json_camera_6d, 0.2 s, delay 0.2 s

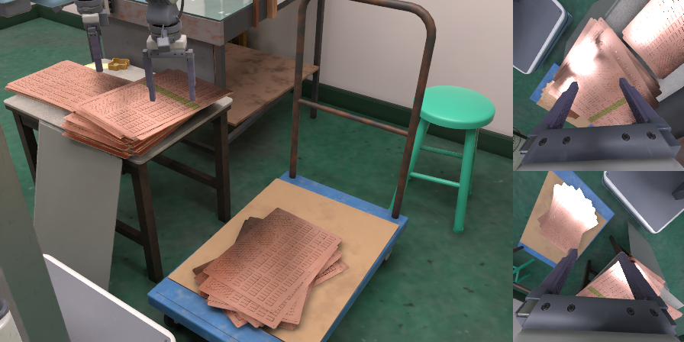R -194 -175 1206, 0 82 57, -100 0 0, 80. L -430 -302 1430, 0 82 57, -24 -55 80, 80. Camera 1284, 0 -82 -57
{"right": {"position": [-0.194, -0.175, 1.206], "rotation": [-0.002, 0.567, -0.824, -1.000, 0.002, 0.004], "gripper": 0.080}, "left": {"position": [-0.430, -0.302, 1.430], "rotation": [-0.971, 0.135, -0.197, -0.238, -0.552, 0.799], "gripper": 0.080}}

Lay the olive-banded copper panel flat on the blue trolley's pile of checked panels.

{"right": {"position": [-0.206, -0.209, 1.305], "rotation": [0.414, 0.522, -0.746, -0.910, 0.238, -0.338], "gripper": 0.080}, "left": {"position": [-0.425, -0.325, 1.492], "rotation": [-0.965, -0.153, 0.214, 0.263, -0.554, 0.790], "gripper": 0.080}}
